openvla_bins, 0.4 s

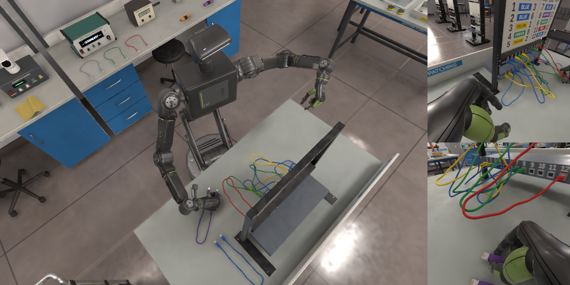R 12 291 1342, 21 -16 96, 96 20 -18, 2, tips 16 35 124, 16 58 125, 7 45 64, -10 43 56, -22 42 51. L 486 -199 1277, -57 56 61, -29 -83 48, 14, tips 15 -26 124, 15 -67 126, 7 -44 74, -10 -40 66, -21 -39 60. Base. Camera 1322, -6 -49 -87

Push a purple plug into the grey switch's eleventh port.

126 120 111 128 129 131 0 128 124 130 127 131 130 128 128 128 128 128 127 128 128 128 128 128 128 128 128 128 38 128 128 128 128 128 128 128 128 128 128 128 128 128 128 128 128 128 128
